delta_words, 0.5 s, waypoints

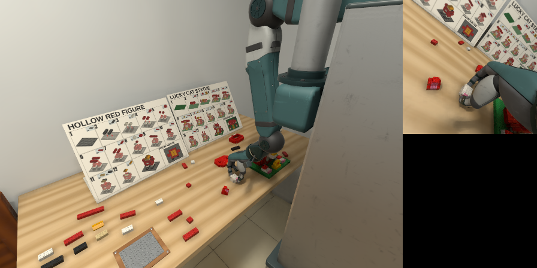R 119 510 592, -7 100 -4, -56 0 83, 16, tips 15 25 125, 15 68 126, 6 43 75. Base. Camera 533, -1 47 88, 100 3 0

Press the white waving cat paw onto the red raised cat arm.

R right 0 tipaway 0 close 16t500504500i500495500m500500495
